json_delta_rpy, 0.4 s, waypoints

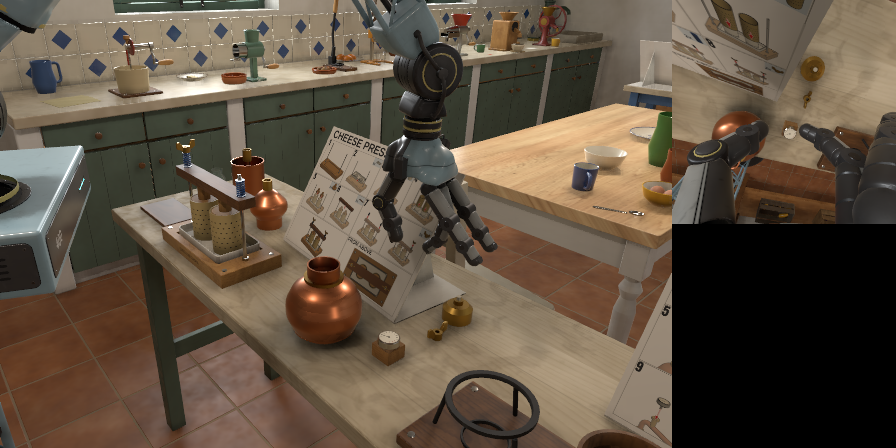R 693 30 186, -1 0 -100, 58 -81 -1, 41, tips 0 -33 176, 30 123 158, 0 31 178, -30 124 157. Camera 336 -713 580, 26 87 -42, 96 -28 0

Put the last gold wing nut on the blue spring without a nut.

{"arm": {"position": {"x": 34.8, "y": -47.4, "z": -74.0}, "rotation": {"roll": -0.1, "pitch": -0.3, "yaw": 1.8}, "thumb": {"thumb_x": 0.0, "thumb_y": -0.5, "thumb_z": 0.1}, "index": {"index_x": 0.0, "index_y": 1.8, "index_z": -1.1}, "middle": {"middle_x": 0.0, "middle_y": -0.7, "middle_z": -0.5}, "ring": {"ring_x": 0.0, "ring_y": -0.1, "ring_z": 0.1}}}
